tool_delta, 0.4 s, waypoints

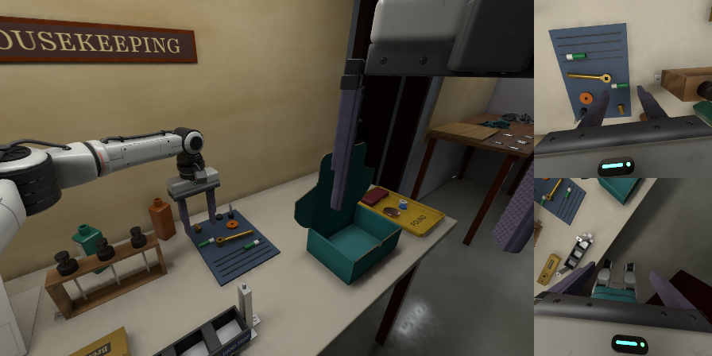R 140 126 177, 0 100 0, 90 0 -43, 128. L -196 429 534, 0 100 0, -76 -1 -65, 66. Base. Camera 519, 0 45 89, 100 0 0

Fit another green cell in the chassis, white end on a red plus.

R500500500500500500500 L499489542501500506500 B500500500
